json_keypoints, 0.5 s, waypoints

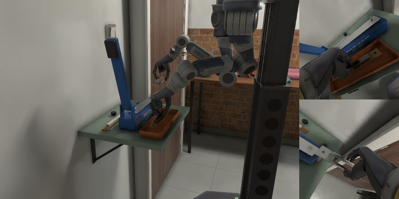R 394 -233 137, 0 0 -100, 97 -25 0, 32, tips 14 23 124, 24 70 125, 6 70 125, -10 43 56, -22 42 51. L 367 106 57, 0 -1 -100, -97 24 0, 9, tips 15 -34 124, 24 -58 125, 6 -58 125, -10 -42 56, -22 -42 51. Base. Camera 275 1174 477, 13 -94 -31, -99 -13 -1
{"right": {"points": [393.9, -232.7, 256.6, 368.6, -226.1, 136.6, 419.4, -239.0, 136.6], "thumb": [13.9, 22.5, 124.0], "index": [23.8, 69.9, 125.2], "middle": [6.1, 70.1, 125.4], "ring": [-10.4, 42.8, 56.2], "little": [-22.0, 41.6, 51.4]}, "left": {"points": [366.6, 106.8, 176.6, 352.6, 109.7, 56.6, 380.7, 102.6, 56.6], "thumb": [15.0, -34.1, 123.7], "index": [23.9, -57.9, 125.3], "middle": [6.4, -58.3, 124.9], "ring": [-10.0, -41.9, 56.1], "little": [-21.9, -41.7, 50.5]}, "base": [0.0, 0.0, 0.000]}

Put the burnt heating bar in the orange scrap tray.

{"right": {"points": [393.7, -233.0, 257.0, 375.6, -228.2, 137.0, 411.9, -237.5, 137.0], "thumb": [15.0, 45.5, 117.3], "index": [22.7, 60.0, 123.0], "middle": [5.7, 56.9, 120.4], "ring": [-10.7, 42.4, 55.7], "little": [-21.3, 40.8, 52.1]}, "left": {"points": [366.4, 103.7, 162.5, 356.9, 106.8, 42.5, 376.3, 101.9, 42.5], "thumb": [17.1, -50.2, 117.7], "index": [22.0, -48.9, 121.9], "middle": [5.6, -50.2, 121.2], "ring": [-10.5, -41.3, 56.8], "little": [-21.4, -41.3, 51.3]}, "base": [-0.1, 0.1, 0.000]}
